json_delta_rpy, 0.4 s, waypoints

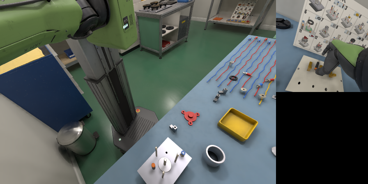R 460 -559 922, 8 16 -98, 89 -46 0, 40, tips 15 9 124, 15 84 126, 7 43 74, -10 40 66. Base. Camera 420 -412 1351, -42 56 -72, 87 48 -13

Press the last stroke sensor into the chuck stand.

{"arm": {"position": {"x": -0.9, "y": 0.0, "z": -28.3}, "rotation": {"roll": -0.1, "pitch": 0.2, "yaw": 0.8}, "thumb": {"thumb_x": 0.0, "thumb_y": -0.3, "thumb_z": 0.4}, "index": {"index_x": 0.1, "index_y": 0.3, "index_z": -0.2}, "middle": {"middle_x": 0.0, "middle_y": 0.0, "middle_z": 0.1}, "ring": {"ring_x": 0.0, "ring_y": 0.0, "ring_z": -0.4}}}
